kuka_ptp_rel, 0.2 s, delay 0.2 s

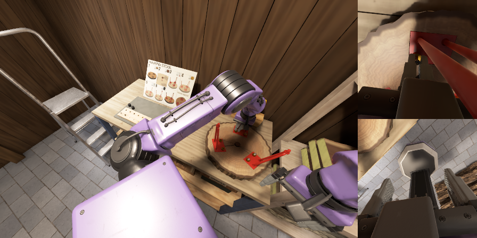R joints 139 27 65 119 104 87 -129, 356 -44 277, 0 0 -100, 0 -100 0, 94. L joints 118 -8 -9 68 27 -55 34, 627 245 78, 6 3 -100, 42 -91 -1, 9. Torso joints 792. Base. Head 58 49. Camera 91 66 665, 35 56 -75, 85 -53 0

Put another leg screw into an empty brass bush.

R: PTP_REL {A1 0.03, A2 0.03, A3 0.02, A4 0.06, A5 0.00, A6 0.00, A7 0.03}
L: PTP_REL {A1 -0.19, A2 0.02, A3 0.00, A4 0.19, A5 -0.09, A6 0.47, A7 -0.22}
L: GRIP(0.0)
